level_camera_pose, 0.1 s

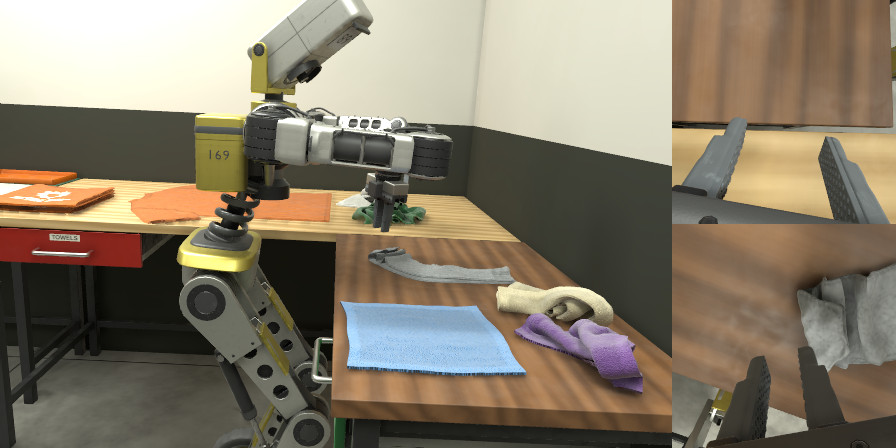R 127 302 1323, -6 99 10, 53 11 -84, 23. L 177 265 1565, -8 88 -46, -98 0 19, 55. Base. Camera 1184, 1 22 97, 100 -5 0
R532575581494599510553511416023 L544566641492588454402500519055 B500500500

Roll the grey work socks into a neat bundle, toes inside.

R535575577486597522552526418023
